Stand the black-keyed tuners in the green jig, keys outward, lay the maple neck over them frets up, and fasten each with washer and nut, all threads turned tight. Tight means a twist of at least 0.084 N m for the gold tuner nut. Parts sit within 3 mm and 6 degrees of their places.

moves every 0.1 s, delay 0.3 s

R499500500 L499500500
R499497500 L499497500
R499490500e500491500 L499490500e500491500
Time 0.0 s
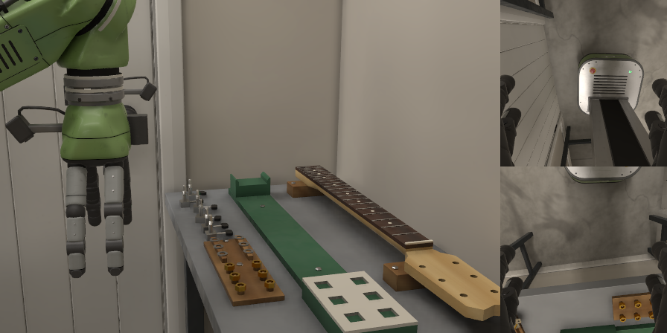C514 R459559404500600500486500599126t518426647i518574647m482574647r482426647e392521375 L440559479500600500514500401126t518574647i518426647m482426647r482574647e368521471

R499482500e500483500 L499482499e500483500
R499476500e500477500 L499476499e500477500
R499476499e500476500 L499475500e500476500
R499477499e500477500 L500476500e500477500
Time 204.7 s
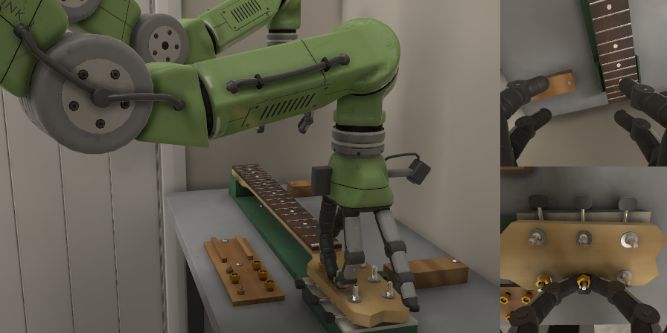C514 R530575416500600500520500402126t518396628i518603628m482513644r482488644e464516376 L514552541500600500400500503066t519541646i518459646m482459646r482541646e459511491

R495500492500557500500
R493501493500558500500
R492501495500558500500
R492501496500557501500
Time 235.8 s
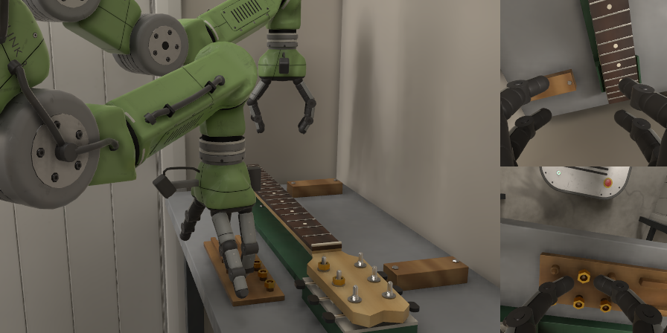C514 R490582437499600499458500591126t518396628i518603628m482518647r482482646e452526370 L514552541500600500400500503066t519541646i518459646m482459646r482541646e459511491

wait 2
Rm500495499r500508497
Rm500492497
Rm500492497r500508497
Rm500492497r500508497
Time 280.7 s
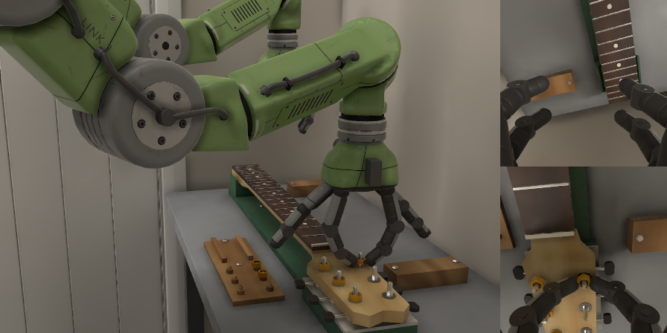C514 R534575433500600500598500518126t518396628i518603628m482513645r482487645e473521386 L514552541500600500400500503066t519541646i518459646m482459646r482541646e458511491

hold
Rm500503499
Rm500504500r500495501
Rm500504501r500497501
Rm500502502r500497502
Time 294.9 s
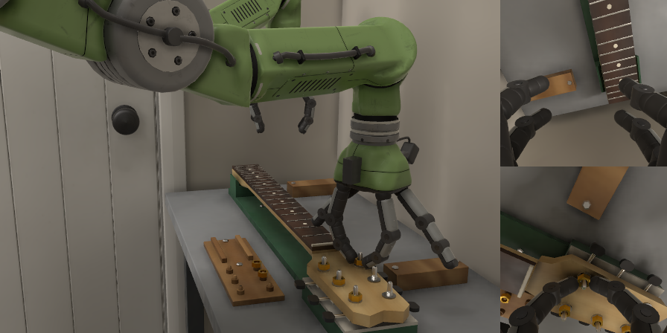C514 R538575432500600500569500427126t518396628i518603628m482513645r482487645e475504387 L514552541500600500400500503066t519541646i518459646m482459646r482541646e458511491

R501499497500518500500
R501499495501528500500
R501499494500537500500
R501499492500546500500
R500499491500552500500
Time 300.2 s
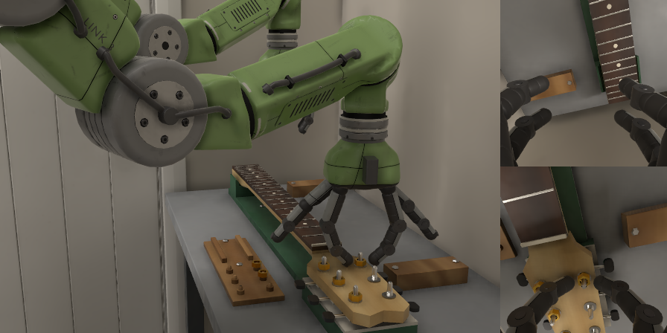C514 R534575433500600500600500506126t518396628i518603628m482518646r482482647e473521386 L514552541500600500400500503066t519541646i518459646m482459646r482541646e458511491

R494499494500446500500e495492496
R495500493500446500500
R497500491500446500500
R498500491500446500500
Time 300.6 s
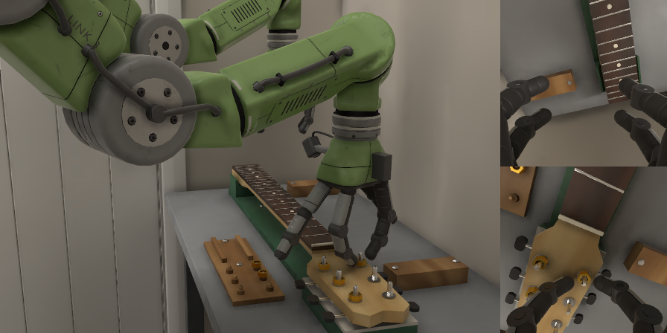C514 R532574432500600500572500570126t518396628i518603628m482518646r482482647e471520384 L514552541500600500400500503066t519541646i518459646m482459646r482541646e458511491

R499499491500446500500
R501499491500446500500
R503500492500446500500
R505500493500446500500
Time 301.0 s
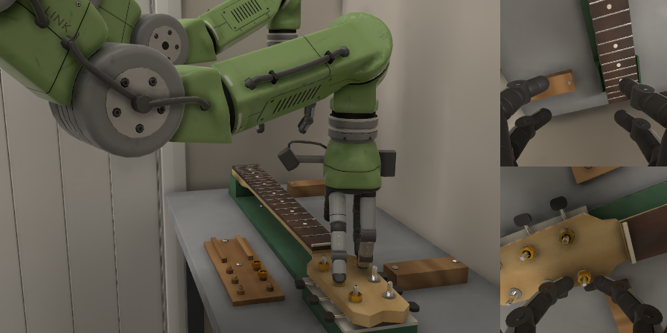C514 R530574429500600500497500600126t518396628i518603628m482518646r482482646e469518382 L514552541500600500400500503066t519541646i518459646m482459646r482541646e459511491

R505500494500446500500
R506499496500446500500
R506499497500446499500e505490502
R507499498500446499500
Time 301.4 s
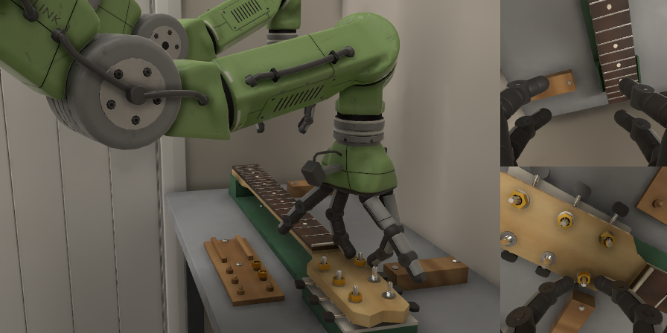C514 R532574425500600500424500566126t518396628i518603628m482518646r482482646e469515381 L514552541500600500400500503066t519541646i518459646m482459646r482541646e459511491

R507499500500446500500
R507499502500446500500
R506499503500446499500
R504500504500447500500
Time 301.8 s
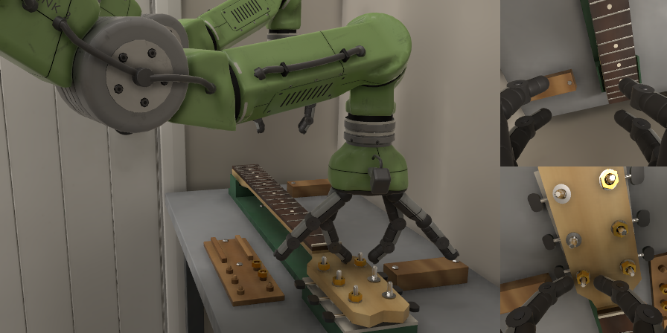C514 R535574424500600500401500488126t518396628i518603628m482518646r482482646e471512382 L514552541500600500400500503066t519541646i518459646m482459646r482541646e458511491

R504499505501450500500
R502501503501469500500
R500503500500489500500
hold
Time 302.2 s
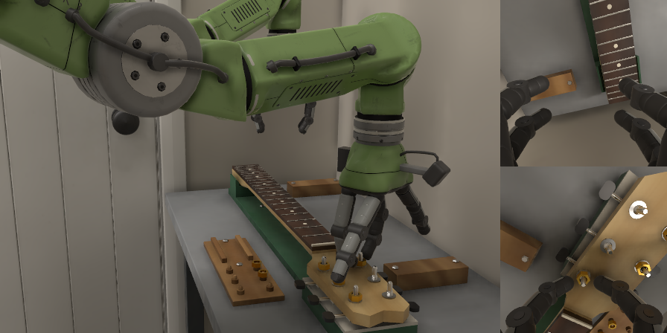C514 R538574426500600499441499419126t518396628i518603628m482518646r482482646e474509384 L514552541500600500400500503066t519541646i518459646m482459646r482541646e458511491

R499501498
hold
Rr500501501
R499500499m500497501r500499501
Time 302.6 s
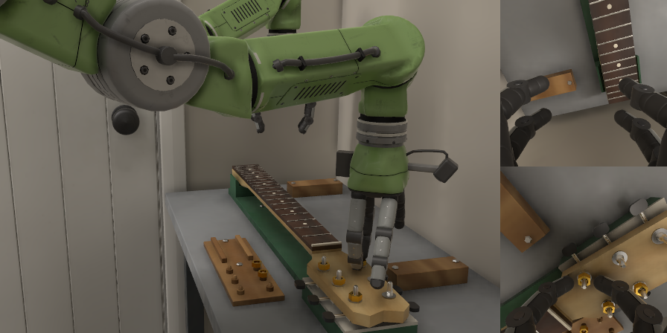C514 R539575427500600500466499406126t518396628i518603628m482518646r482482646e475508385 L514552541500600500400500503066t519541646i518459646m482459646r482541646e458511491

Rm500492497r500502500
Rm500492497r500508497
Rm500492497
Rm500492497
Rr500504499
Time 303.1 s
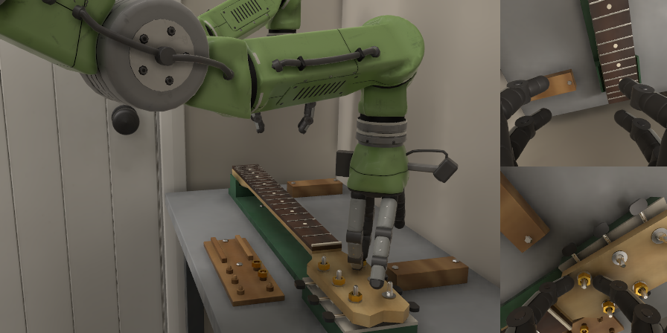C514 R539575427500600500466500406126t518396628i518603628m482515646r482482647e474508384 L514552541500600500400500503066t519541646i518459646m482459646r482541646e458511491

Rr500505499
Rr500505498
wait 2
R499500498500508499500
R498499497500517499500
R497499496500527500500
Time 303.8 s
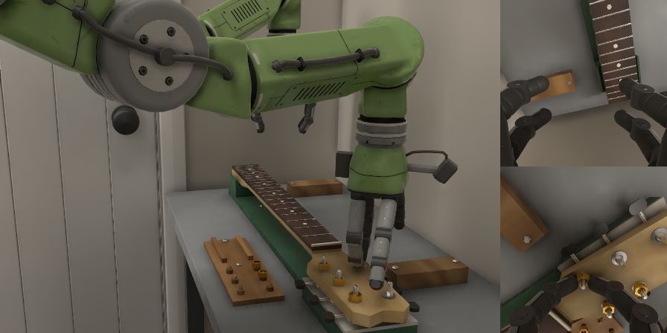C514 R539575427500600500466500406126t518396628i518603628m482511645r482487645e474508384 L514552541500600500400500503066t519541646i518459646m482459646r482541646e458511491

R496500495500536500500
R495500495500545500500
R493500495501551500500
R492499496500553500500
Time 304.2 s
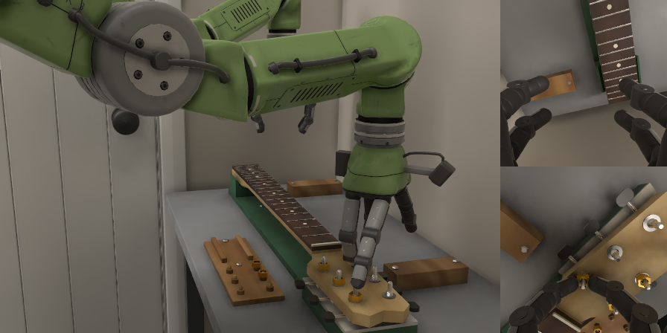C514 R538575426500600499444500417126t518396628i518603628m482511645r482487645e473509384 L514552541500600500400500503066t519541646i518459646m482459646r482541646e458511491

R492500498500553500500e495503498
R492500500500553500500
R492499501500553500500
R492500502500553500500
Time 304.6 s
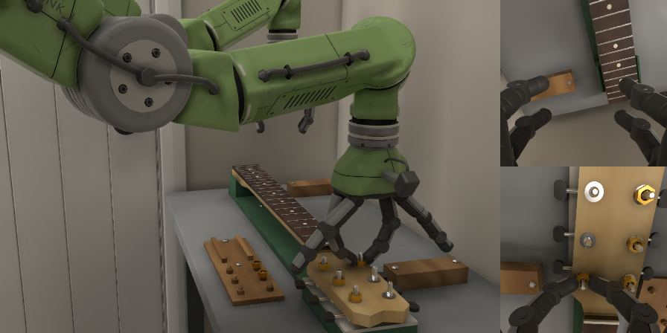C514 R535575424500600500403500477126t518396628i518603628m482511645r482487645e471513382 L514552541500600500400500503066t519541646i518459646m482459646r482541646e458511491

R494500503500552500500
R495500504500553500500
R496500505500553500500
R497500506500553501500
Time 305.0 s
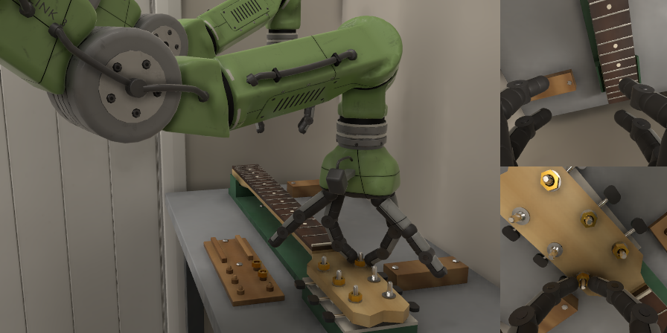C514 R532575425500600500416500554126t518396628i518603628m482511645r482487645e468515381 L514552541500600500400500503066t519541646i518459646m482459646r482541646e459511491

R498500506500553500500
R500500506500553500500
R501500506501549500500
R500499503501530500500
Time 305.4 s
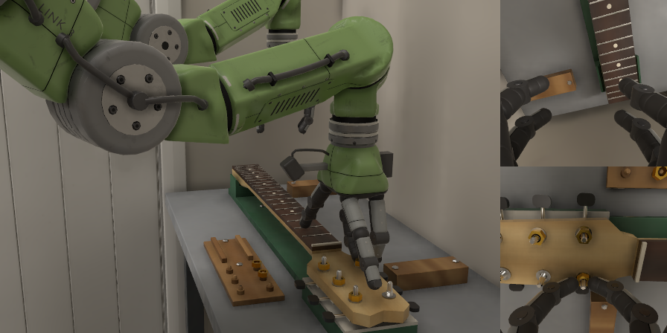C514 R531575428500600500481500598126t518396628i518603628m482511645r482487645e469517382 L514552541500600500400500503066t519541646i518459646m482459646r482541646e459511491

R499499500500511500500
R499500498500502500500
R499500498
Rm500503499r500496499
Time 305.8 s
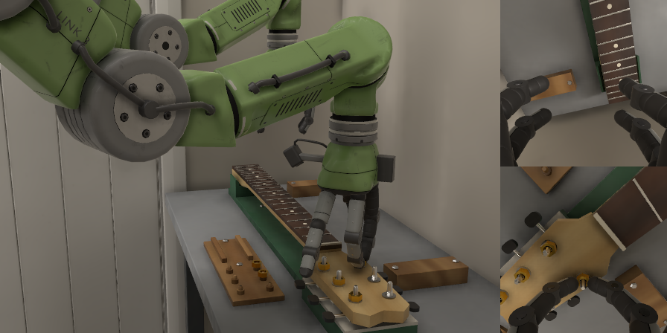C514 R531575431500600500546500589126t518396628i518603628m482511645r482487645e470519384 L514552541500600500400500503066t519541646i518459646m482459646r482541646e458511491

hold
Rm500503499
Rm500504499r500496500
Rm500505501r500498501
